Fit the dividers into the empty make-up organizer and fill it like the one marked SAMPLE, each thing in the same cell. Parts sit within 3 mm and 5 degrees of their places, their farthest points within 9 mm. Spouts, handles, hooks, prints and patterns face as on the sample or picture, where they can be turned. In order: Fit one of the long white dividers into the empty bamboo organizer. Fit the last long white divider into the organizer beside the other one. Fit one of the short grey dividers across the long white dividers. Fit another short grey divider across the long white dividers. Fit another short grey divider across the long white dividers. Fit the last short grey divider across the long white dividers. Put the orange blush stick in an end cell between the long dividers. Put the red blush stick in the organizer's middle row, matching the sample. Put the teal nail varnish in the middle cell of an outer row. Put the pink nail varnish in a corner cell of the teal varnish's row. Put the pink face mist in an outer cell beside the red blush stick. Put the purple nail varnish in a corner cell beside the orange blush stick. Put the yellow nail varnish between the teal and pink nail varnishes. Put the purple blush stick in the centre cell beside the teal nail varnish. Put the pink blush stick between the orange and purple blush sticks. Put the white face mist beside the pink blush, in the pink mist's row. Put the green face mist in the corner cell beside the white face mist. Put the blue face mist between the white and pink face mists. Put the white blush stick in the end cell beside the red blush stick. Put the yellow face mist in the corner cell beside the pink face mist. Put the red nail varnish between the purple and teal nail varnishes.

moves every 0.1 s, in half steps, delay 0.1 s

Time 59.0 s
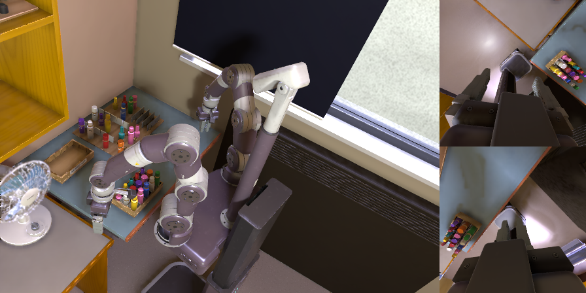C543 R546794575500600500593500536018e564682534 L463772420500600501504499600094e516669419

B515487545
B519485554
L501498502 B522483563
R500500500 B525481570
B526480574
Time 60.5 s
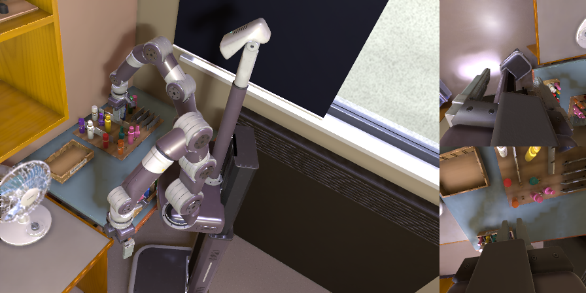C543 R444794571500600500547500588018e484682552 L481771400499600500438500578094e523669433

B508493524
B504496512
hold
hold
hold
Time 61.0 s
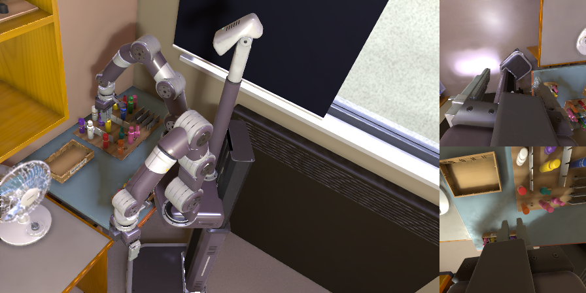C543 R433794566500600500540500592018e475682550 L484771399499600500432500573094e523669435

hold
L500500500
hold
hold
hold
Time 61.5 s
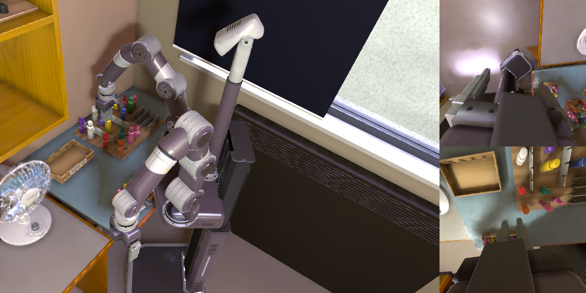C543 R434794566500600500540500591018e475682550 L485772399499600500432500573094e523669435

R501506516
R499518539
R495534567500502500500
R491546591
R489552606500504500500
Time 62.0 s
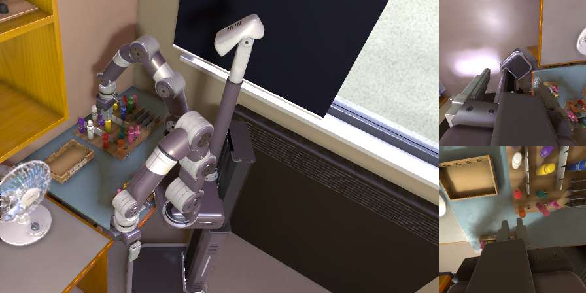C543 R433798573500600500541500591018e472686555 L485772398499600500432499573094e523669435

R490556615
R491556617503504501500
R490556615
R491556617503502501500
R490558615503504501500
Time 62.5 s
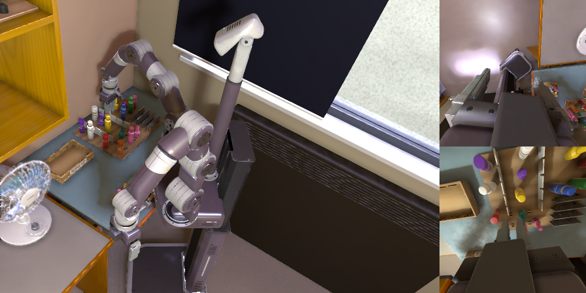C543 R430813603500600499543501590018e465703575 L485771399499600500432499573094e523669435

R490564611
R491570602503502501500
R493576583
R496578557504502502500
R498564530
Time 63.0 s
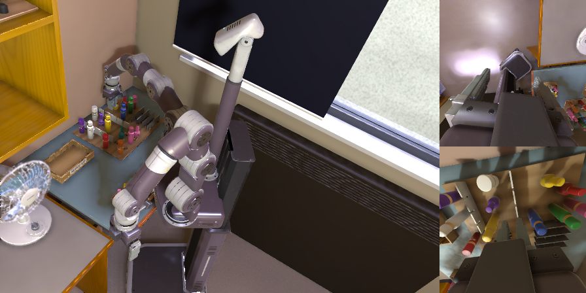C543 R427831630501600499545501589018e464730591 L485771399499600500432499573094e523669435

R500546512
R499522503
hold
hold
R501498497500500500500
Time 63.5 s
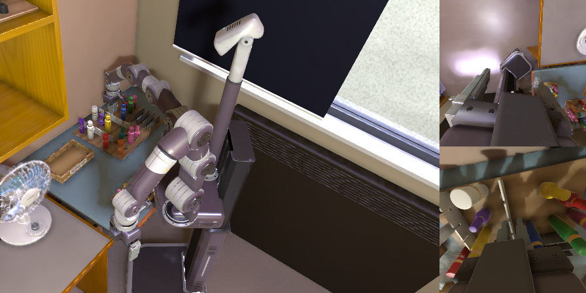C543 R426842634500600500546500589018e464742593 L485771399499600500432500573094e523669435

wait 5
R501496497
hold
hold
hold
R498504494
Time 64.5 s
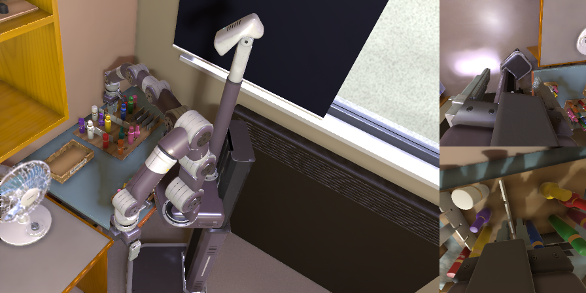C543 R426842634500600500546500589018e463742593 L485771399499600500432500573094e523669435

R494514490
R493524493
R497528495
R501526497
R502520499
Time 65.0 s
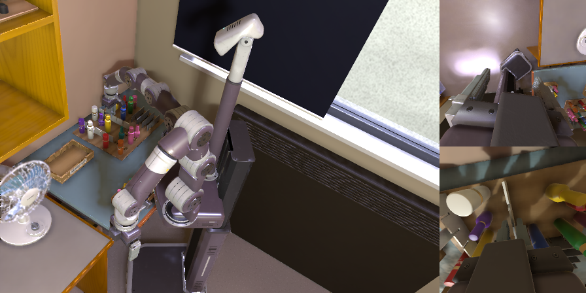C543 R424847633500600500546500589018e462747592 L484771399499600500432500573094e523669435

R502510499
hold
hold
R503498498500500500482
hold
hold
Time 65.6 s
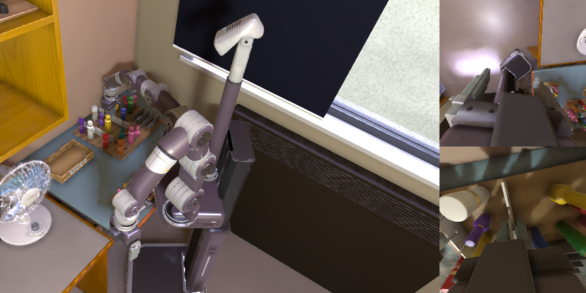C543 R424850633500600500546500589013e462750592 L485771399499600500432500573094e523669435

hold
hold
hold
R502478499
R502454499
R502420499
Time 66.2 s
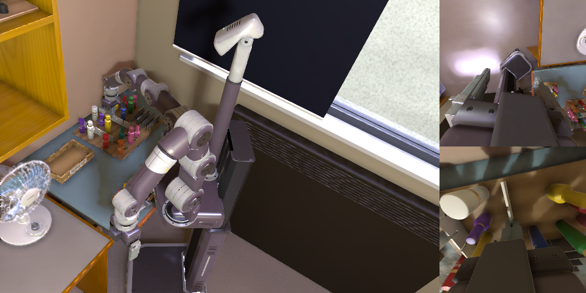C543 R424847633500600500546500589003e462749592 L484771399499600500432500573094e523669435

R501396494500502500500
R499376487500506500500
R495376473499512498500
R483400440499526498500
R471430405498540501500
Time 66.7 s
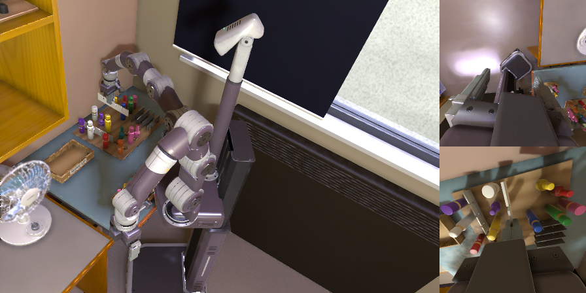C543 R423820629500600501552500586003e464725589 L485771399499600500432500573094e523669435

R462464384498550501500
R460490376498554501500
R458506373498556501500
R458510373498556501500
R459510372498556501500
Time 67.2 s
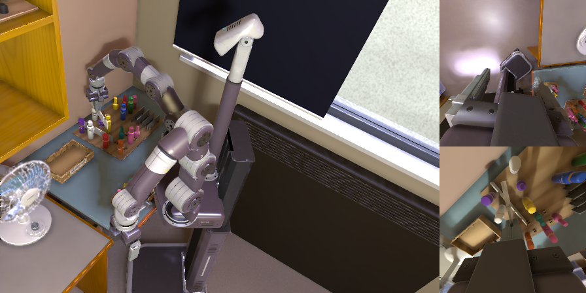C543 R413815599500600501585500553003e458710573 L484771399499600500432500573094e523669435

R459508372498558501500
R459508372498558501500
R458510373498556501500
R459510372499556503500
R461510375501556502500
